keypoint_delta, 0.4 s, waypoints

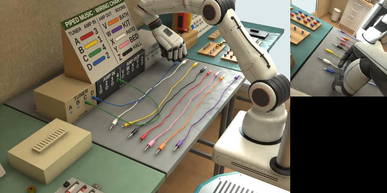R 139 768 1594, 6 98 17, 82 4 -56, 7, tips 24 46 155, 25 88 157, 9 61 105, -14 57 94, -30 55 85. Base. Camera 800, 0 52 85, 100 0 0

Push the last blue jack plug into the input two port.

R510517507491499504501500502t500500500i500499500m500501500r500500500l500500500 B500500500
